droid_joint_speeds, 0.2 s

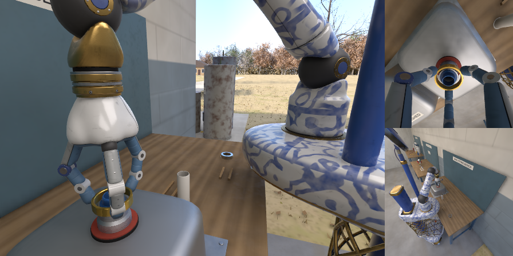R joints -62 43 22 85 -18 55 -137, 182 518 172, -1 0 -100, -70 -71 1, 52, tips 0 -34 146, 29 17 146, -31 18 146. Torso joints 579. Base. Camera -91 616 349, 69 -67 -27, -70 -72 0

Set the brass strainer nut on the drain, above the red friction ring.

[-0.02, 0.09, -0.02, 0.04, -0.04, -0.13, 0.04, 0.73, 0.000, 0.000, 0.000, 0.000, 0.000, 0.000, 0.000, 0.000, 0.000, 0.000, 0.000, 0.000, 0.00]
